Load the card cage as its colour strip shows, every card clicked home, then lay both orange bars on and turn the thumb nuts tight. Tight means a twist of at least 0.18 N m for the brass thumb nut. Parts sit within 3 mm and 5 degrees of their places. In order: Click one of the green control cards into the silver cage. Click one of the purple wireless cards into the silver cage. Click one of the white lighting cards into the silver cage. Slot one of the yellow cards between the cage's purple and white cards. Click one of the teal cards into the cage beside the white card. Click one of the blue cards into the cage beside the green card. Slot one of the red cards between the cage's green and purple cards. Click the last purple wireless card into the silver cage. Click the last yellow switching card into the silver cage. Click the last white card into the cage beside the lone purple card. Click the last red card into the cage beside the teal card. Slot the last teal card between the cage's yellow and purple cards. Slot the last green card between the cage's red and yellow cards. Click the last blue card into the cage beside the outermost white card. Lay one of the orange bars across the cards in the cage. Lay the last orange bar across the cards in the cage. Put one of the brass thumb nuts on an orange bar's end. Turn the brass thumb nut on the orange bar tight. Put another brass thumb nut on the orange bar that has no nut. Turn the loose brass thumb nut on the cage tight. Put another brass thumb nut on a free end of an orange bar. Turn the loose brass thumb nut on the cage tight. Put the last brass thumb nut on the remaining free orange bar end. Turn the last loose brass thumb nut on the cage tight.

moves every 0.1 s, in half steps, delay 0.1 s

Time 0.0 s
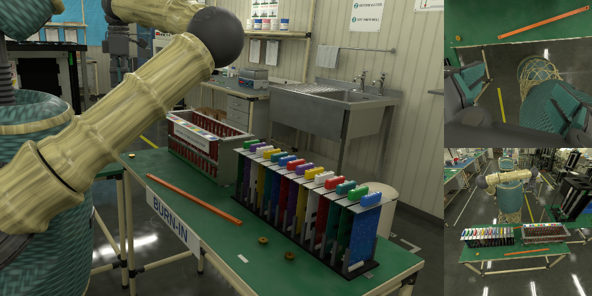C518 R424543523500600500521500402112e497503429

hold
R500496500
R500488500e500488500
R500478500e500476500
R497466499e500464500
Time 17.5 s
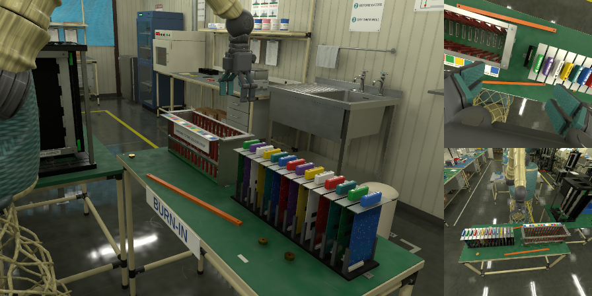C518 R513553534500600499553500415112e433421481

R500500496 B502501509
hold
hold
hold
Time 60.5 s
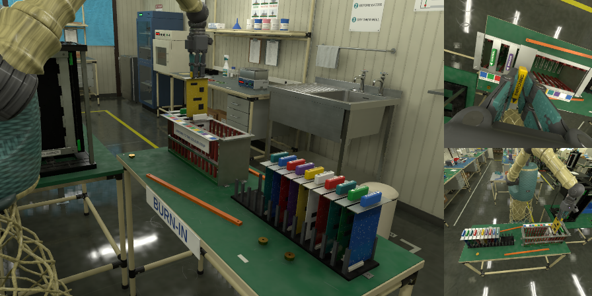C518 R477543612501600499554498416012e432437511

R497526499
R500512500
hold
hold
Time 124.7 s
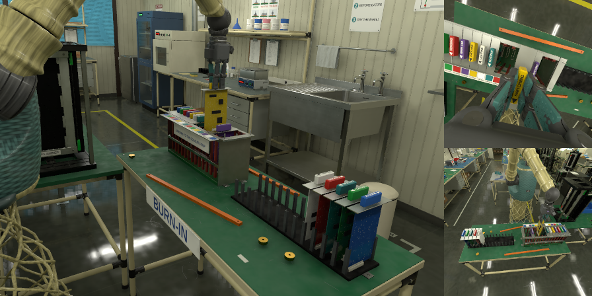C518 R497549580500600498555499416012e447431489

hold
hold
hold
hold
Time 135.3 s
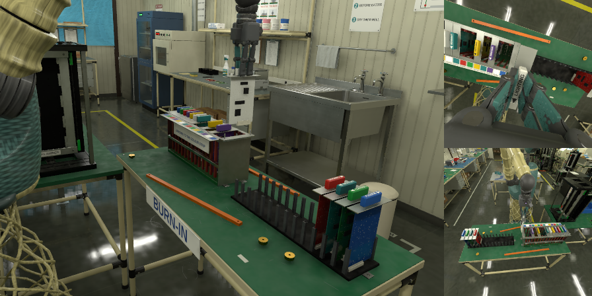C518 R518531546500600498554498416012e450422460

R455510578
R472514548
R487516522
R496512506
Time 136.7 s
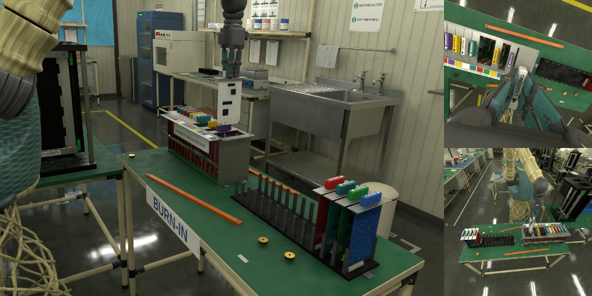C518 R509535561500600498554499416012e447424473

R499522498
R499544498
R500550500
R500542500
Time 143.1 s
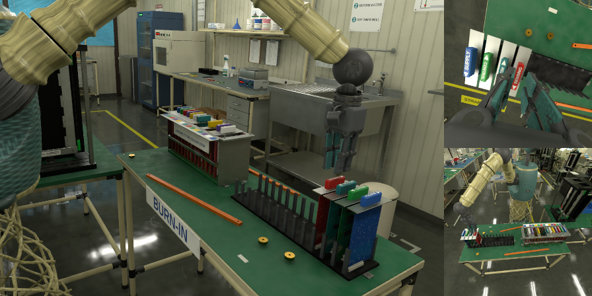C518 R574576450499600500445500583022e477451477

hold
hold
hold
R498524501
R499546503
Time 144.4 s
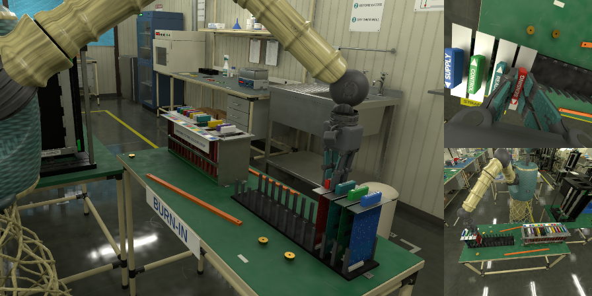C518 R574587450499600499445500584013e481457477

R498488501
R498474501
R498454501
R498440501
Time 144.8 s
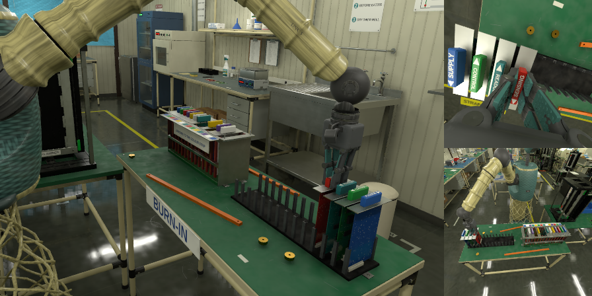C518 R574586450499600499445500584012e480455477

R497430499
R498424501
R496406506500498500500
R491386514497492499500
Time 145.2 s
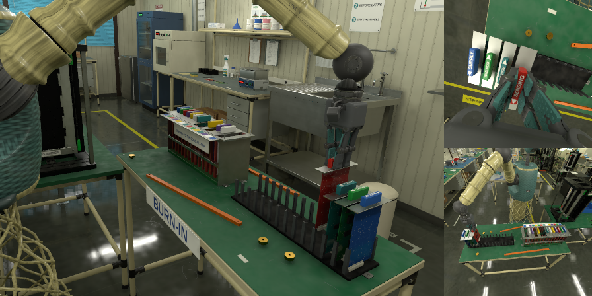C518 R574573450499600499445500584012e475449477

R475380536497476499500
R462386560498462501500
R449406583498450501500
R440426599498438501500
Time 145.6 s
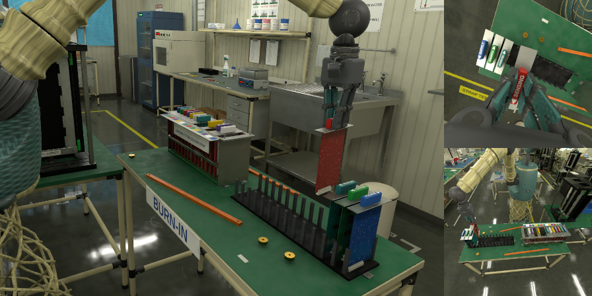C518 R571550455500600498436501577012e462437479

R434446610501432502500e426448503
R431460613501430502500e433456499
R432472615500426500500e438464501
R430482618500426500500e444470501
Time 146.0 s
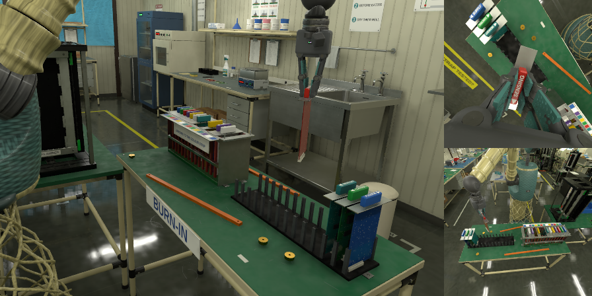C518 R558535477500600498409501540012e446426481

R427488621499426503500
R427494619499426503500
R430498618501426502500
R429498620501424502500
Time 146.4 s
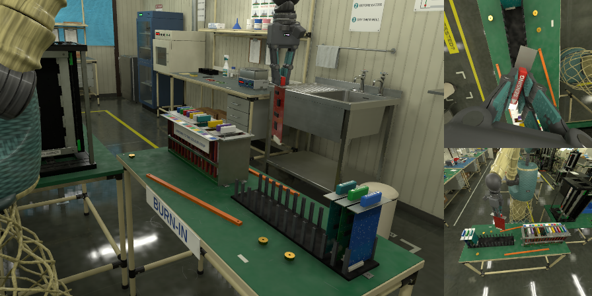C518 R541532505501600497402500480012e434421483

R429498619501424502500
R429500619501426502500
R430500618501426502500e495496498
R429500619501426502500
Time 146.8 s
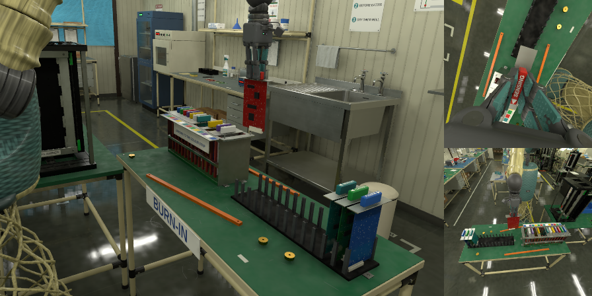C518 R528532527501600497424499435012e428419484

R429498619501426502500
R429500619501426502500
R429500619501426502500
R429500619501426502500
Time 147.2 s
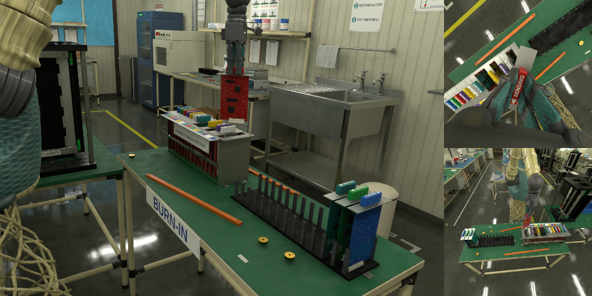C518 R511532555501600497476498403012e428420486

R432500615501428502500
R435500612501430504500
R443504596503438503500
R455512576503452501500
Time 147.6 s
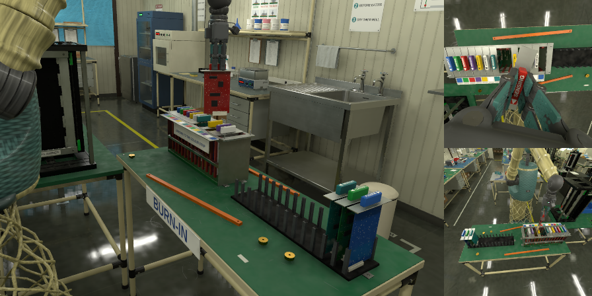C518 R498532578501600498524497403012e430424493

R472516548501470502500
R486518525500484500500
R495514509
Re510504498
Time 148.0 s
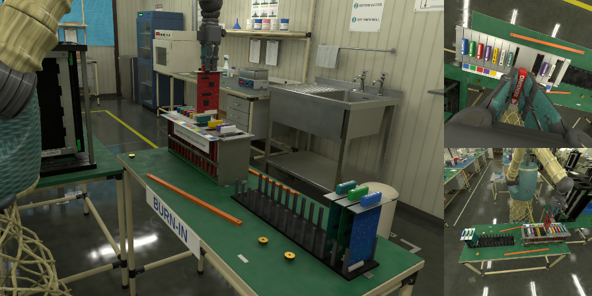C518 R489535592500600498554498416012e432428498

R498500501501500502500
R500500500
R500500500500500500500
hold
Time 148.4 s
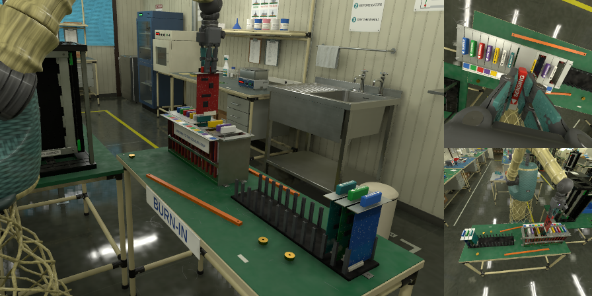C518 R489536593499600499555499416012e434429497

R499502498
R502520499
R503542501
R501550502
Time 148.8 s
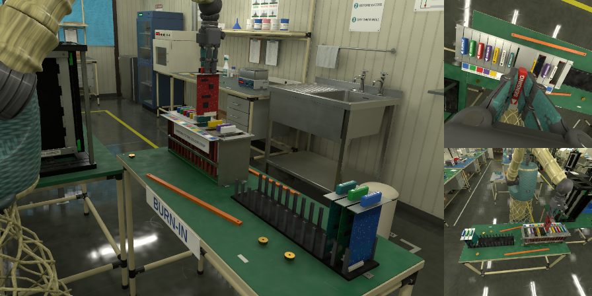C518 R489537593500600499554499416012e434429498

R498544501
R498534501
R499524498
R500512500
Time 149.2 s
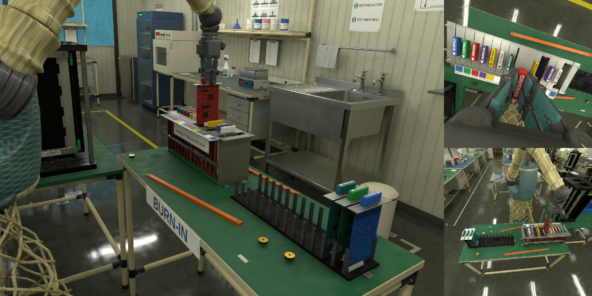C518 R489547593500600499554499416012e436432501

R500504500
hold
hold
R500528500
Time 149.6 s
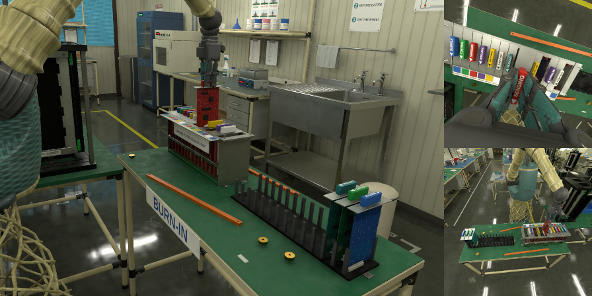C518 R489549593500600499554499416012e437433501

R500560500
R501588502
R501598502
R500604500
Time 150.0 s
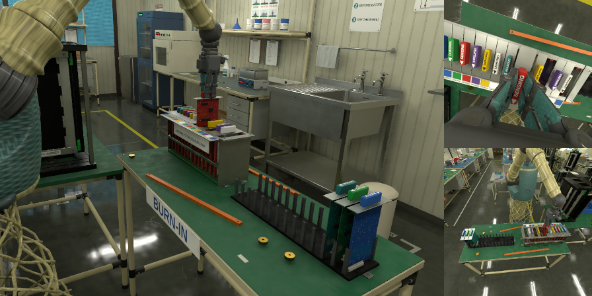C518 R489563593499600499555499416013e439437505

R500596500
R498574501
R498554501
R500544500
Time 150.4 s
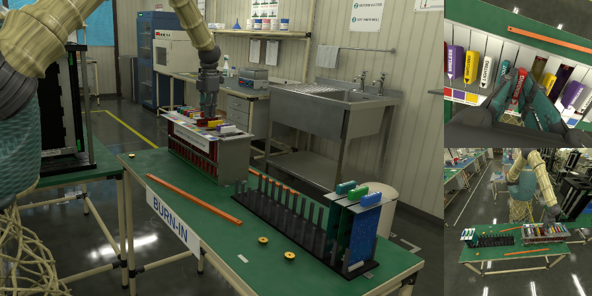C518 R489581593500600499555499416013e443445512

R500538500
R500530500
R500528500
hold
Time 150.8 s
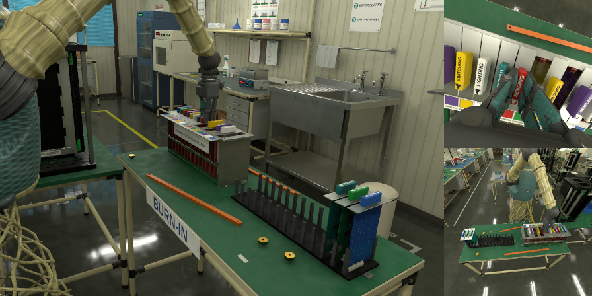C518 R489585593500600499555499416012e444448514

hold
hold
R500512500
R500506500
R500504500
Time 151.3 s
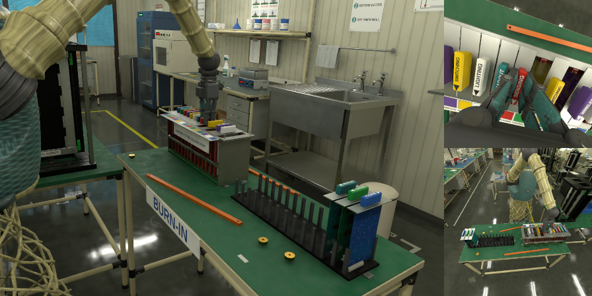C518 R489586593500600499555499416012e444449515

R500504500498500501510
R500504500498500501505
hold
hold
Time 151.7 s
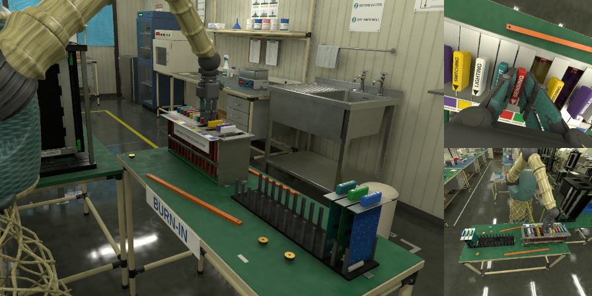C518 R489586593500600499554499416017e444449515

R499500503
R499482503
R500456500
R502432493
R509424479
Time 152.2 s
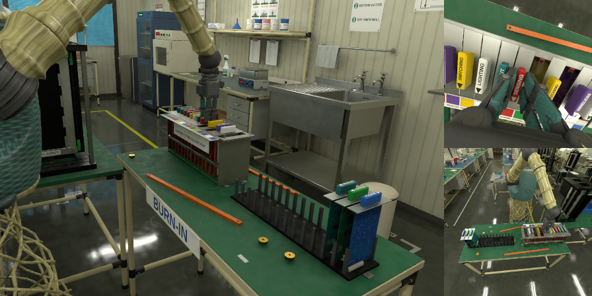C518 R489583593500600498555499416018e443447513

R530442450e512460444
R551464417500500500504
R566484394
R570496384
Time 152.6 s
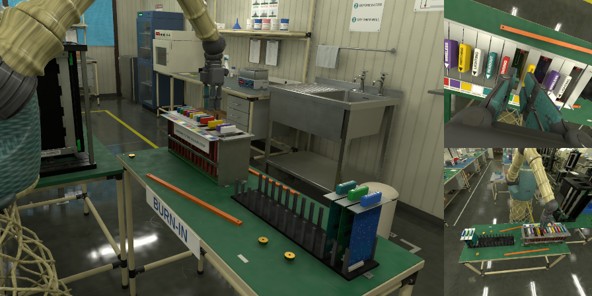C518 R493571585500600498554499416018e445438502

R571500381
R571502380
R571500381
R571500381
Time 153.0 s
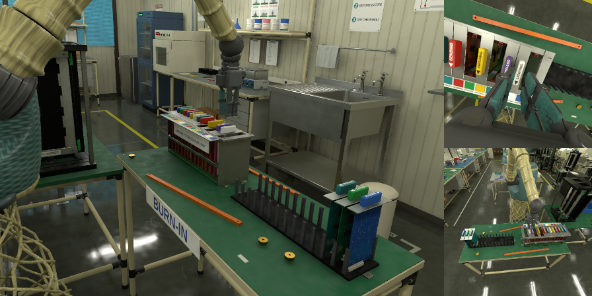C518 R510570557500600499555499416022e453434485

R570500382e539496418
R571500381e537498414
R571500381e535502420
R571500381e531504421
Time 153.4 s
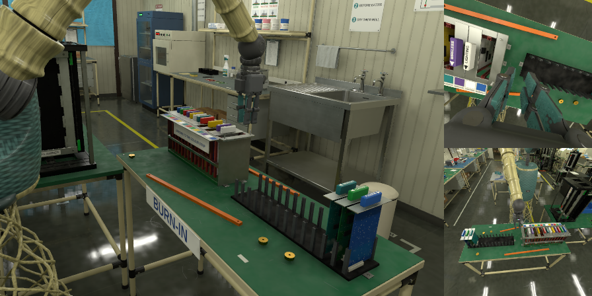C518 R526570532499600499555500416022e462432467

R570500382
R570500382
R573500381
R571500381
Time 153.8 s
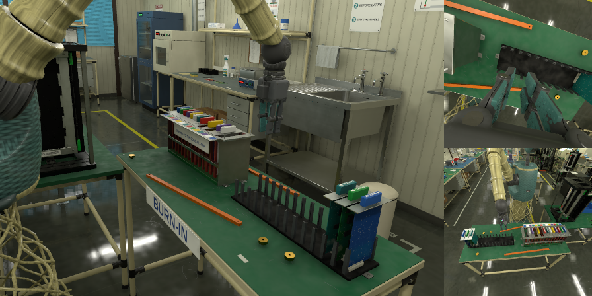C518 R541570506499600499555500416022e469434449

R570500382
R570500384e525522421
R570500384
R571500381
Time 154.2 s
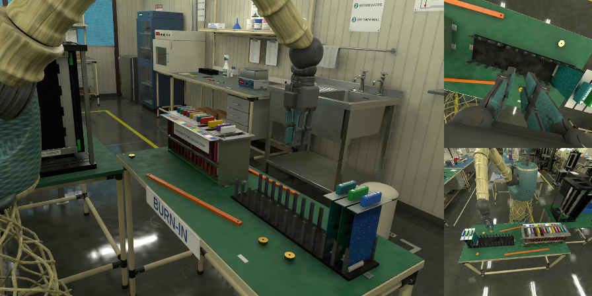C518 R554570483499600499555500416022e475438432

R570500382
R567502387
R556510403e522536446
R545520424
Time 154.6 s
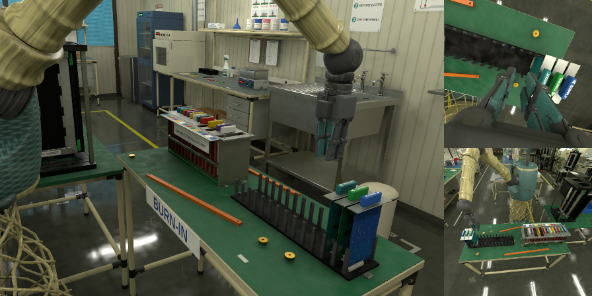C518 R572571455499600499555500416022e480445417

R528524452
R513522480
R503514497
R496504501
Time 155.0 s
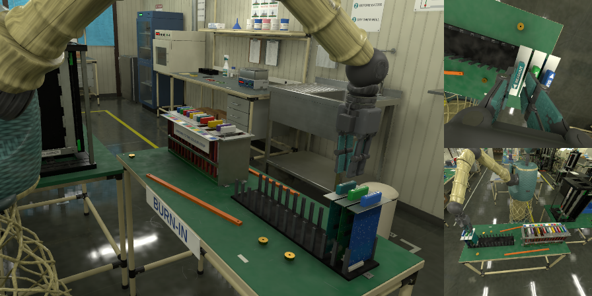C518 R579576443499600499555500416022e484451411

hold
R496498501
hold
R502502499
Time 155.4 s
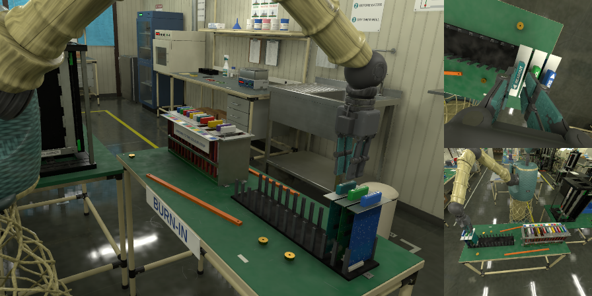C518 R578576443499600499555499416022e484451411

R501504502
R499522503
R497544503
R499552503
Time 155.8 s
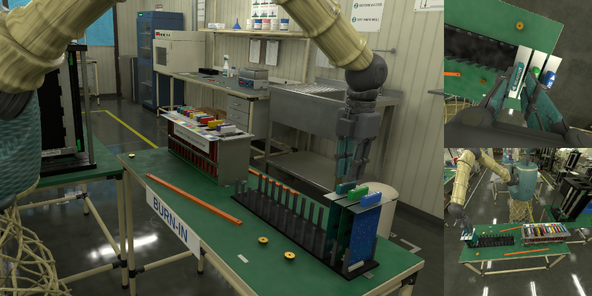C518 R579578443499600499555499416022e485453412

R501544502
R498522501
R496504501500500500479
hold
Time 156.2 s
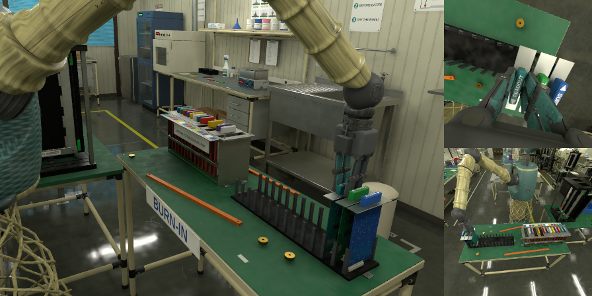C518 R579588443499600499555499416022e488456413

hold
hold
R500498500
R500488500
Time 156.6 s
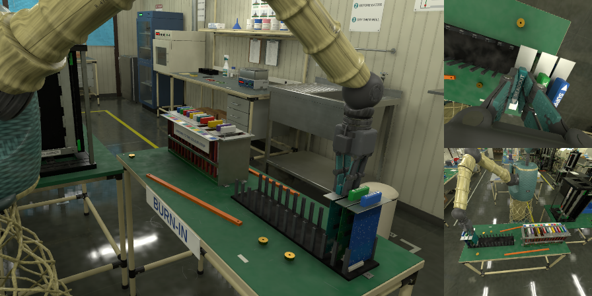C518 R579588443499600499555500416012e488457413

R498474501
R498456501
R496440501e480474487
R496430501e475472486
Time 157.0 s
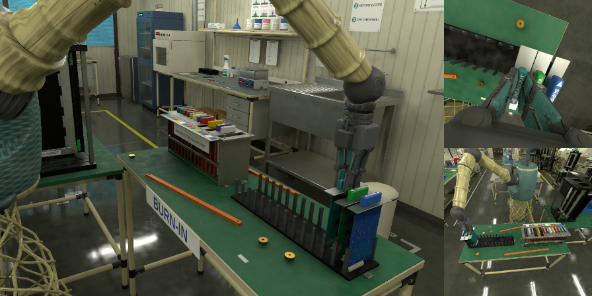C518 R579583443499600499555500416012e486454412

R498422501
R495406504
R491386514
R477378535
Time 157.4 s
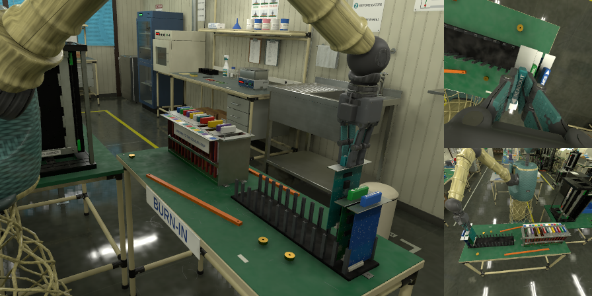C518 R579566443499600499555500416012e480447410

R463382558
R449402583e452446530
R438424600500500500500
R434446610
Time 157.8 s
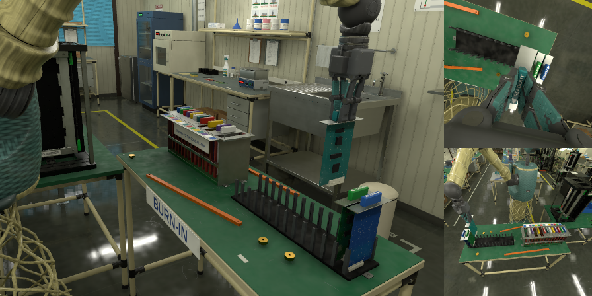C518 R572542455499600499554499416012e469435415

R433460614
R430472618
R429480619e468474556
R427488621e472478559
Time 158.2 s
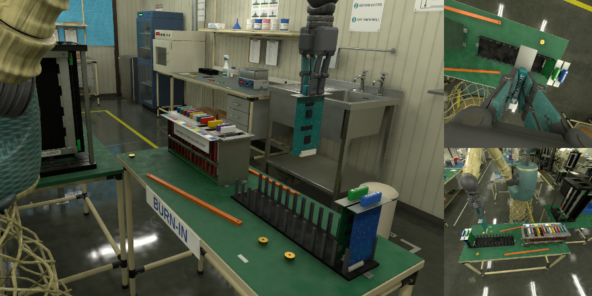C518 R558533479500600498554499416012e460426427

R427494621e474480564
R427498621e473484567
R429500620
R427500621
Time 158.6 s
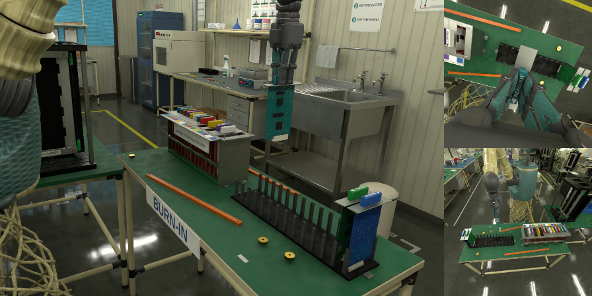C518 R544531501500600498554499416012e454421441

R427500621
R429500619
R427500621
R429498620e474502570
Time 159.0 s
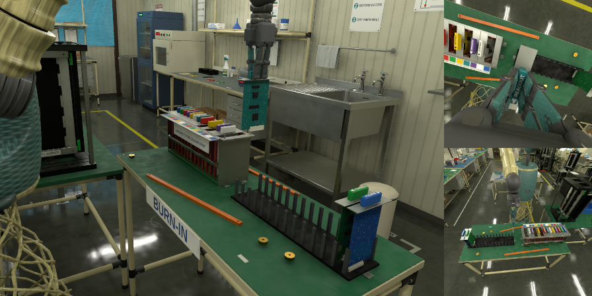C518 R527532530500600498554498416012e447420458

R429498619
R430500616
R433500613
R441506596
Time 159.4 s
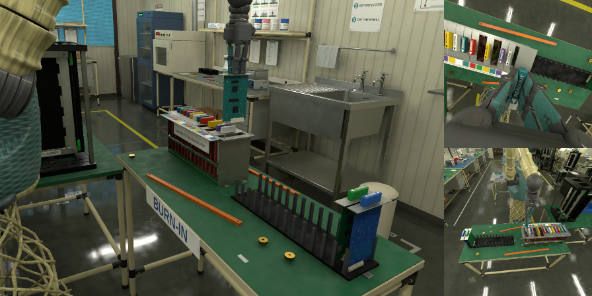C518 R512531555500600498554498416012e440421474

R454510579
R472514548
R487518522
R494514507
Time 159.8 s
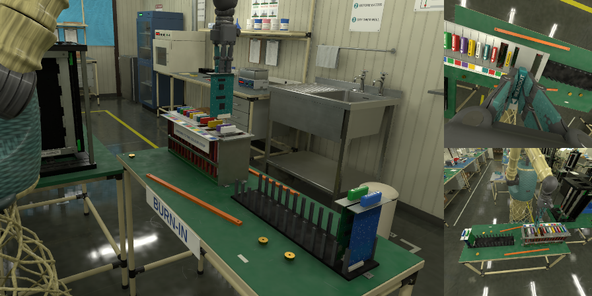C518 R502533572500600498554498416012e436424486

R497506503
hold
hold
hold
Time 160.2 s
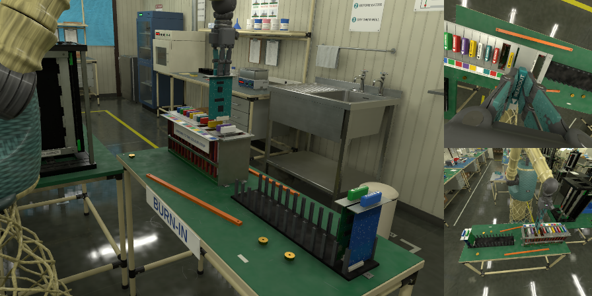C518 R501536573500600499554499416012e436424487

hold
hold
R500520500
R498542501
R500552500
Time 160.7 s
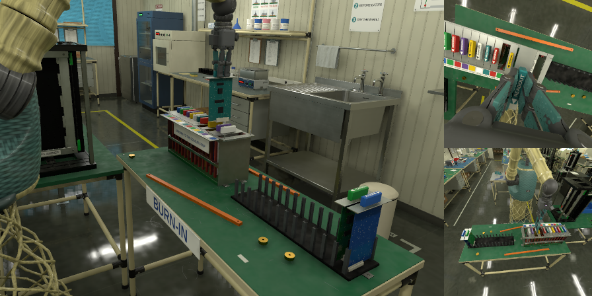C518 R501537573500600499554499416012e437425488

R500546500
R499534498
R497524499
hold
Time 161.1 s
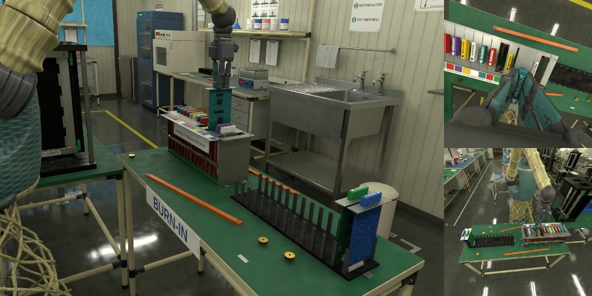C518 R501548573500600499554499416012e439427491

R500504500
hold
hold
R500528500
R501560502
